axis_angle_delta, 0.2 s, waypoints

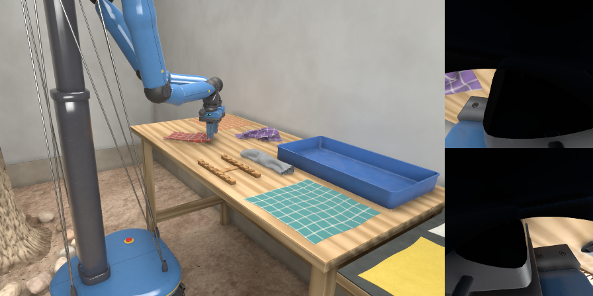R 446 -65 38, 1 2 -100, 72 -70 -1, 2. L 512 6 37, -1 0 -100, -71 70 1, 4. Base. Camera -301 -1316 478, 52 79 -32, 84 -54 1

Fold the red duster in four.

right position: -0.2 0.2 1.0; rotation: -0.76 -0.64 0.00 2.1; gripper: 0.0
left position: -0.1 0.2 1.0; rotation: -0.68 -0.73 -0.02 2.0; gripper: 0.0
base: 0.0 0.0 0.0
